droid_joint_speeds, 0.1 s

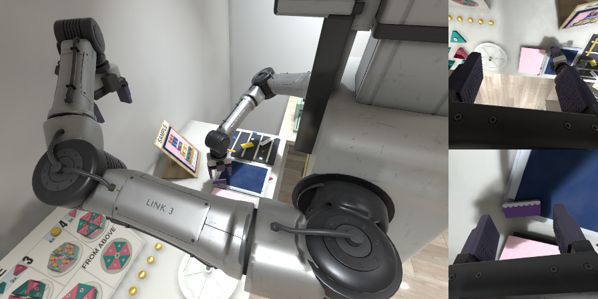R joints 66 44 -103 112 61 -71 132, 406 -185 59, 0 -1 -100, -83 -55 0, 70. L joints 92 9 -63 66 80 -115 56, 606 35 465, 0 0 -100, 0 -100 0, 94. Torso joints 587. Base. Camera 111 383 763, 32 -67 -67, -92 -40 -4

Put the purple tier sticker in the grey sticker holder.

[0.00, -0.05, -0.01, -0.01, -0.01, -0.01, 0.05, 0.26, 0.00, 0.01, 0.00, 0.00, 0.00, 0.00, 0.00, 0.00, -0.001, 0.000, 0.000, 0.00]
